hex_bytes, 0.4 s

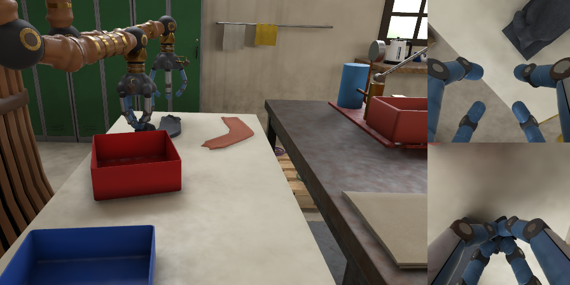R -252 372 1107, 1 100 -5, -76 4 65, 3, tips 0 -10 178, 11 -2 178, -1 13 178, -16 1 177. L -193 340 1455, 0 100 0, 14 0 -99, 65, tips 0 42 179, 42 0 178, 0 -43 179, -42 0 179. Camera 442, 1 36 93, 100 -3 0

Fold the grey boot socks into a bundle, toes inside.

4E07BF7608888EA515FFF800800800800800800800800800800800800807801804800800800AAA800800800800800800800800800800800800
